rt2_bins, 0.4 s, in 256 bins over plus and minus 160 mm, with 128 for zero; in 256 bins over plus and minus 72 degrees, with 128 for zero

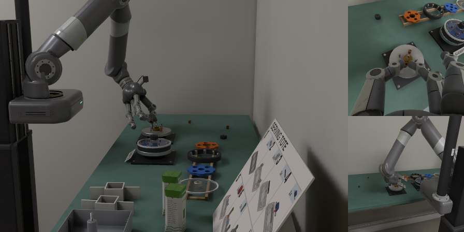R 419 259 88, 58 -40 -71, -52 -85 6, 6, tips 0 -15 176, 30 95 176, 0 14 178, -30 94 176. Base. Camera 596 -1632 519, -4 98 -22, 100 4 0

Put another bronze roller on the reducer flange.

0 128 129 117 128 128 128 255 128 128 128 128 128 128 128 128 128 128 128 128 128 128 128
